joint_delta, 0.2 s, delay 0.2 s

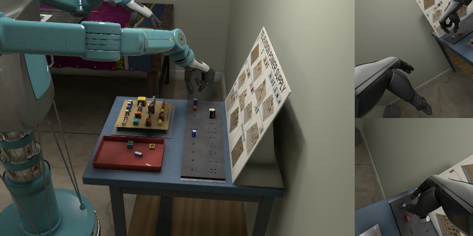R joints 95 7 -109 60 71 -43 47, 643 -9 71, 0 0 -100, 94 35 0, 7, tips 15 31 124, 15 63 125, 6 44 75. L joints 47 51 -30 128 45 -97 47, 470 261 170, 0 0 -100, -100 0 0, 96, tips 15 12 123, 21 -106 124, 4 -106 125. Torso joints 319. Base. Camera 455 -1037 654, 10 82 -56, 99 -11 2

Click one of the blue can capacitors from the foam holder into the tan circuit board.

R463490496471477525501501t500500500i499500500m500500500 B500500500
